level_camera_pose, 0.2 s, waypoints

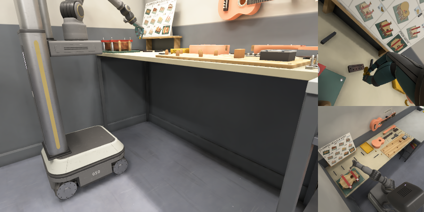R -150 -38 1586, 2 100 -2, 93 -1 38, 4, tips 13 28 104, 13 50 106, 5 38 52. Base. Camera 877, 0 32 95, 100 1 0
R462491646502600498593499538004t500500500i500500500m500500500 B500500500

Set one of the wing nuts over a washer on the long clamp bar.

R451488660502600499587499549000t501513496i502485495
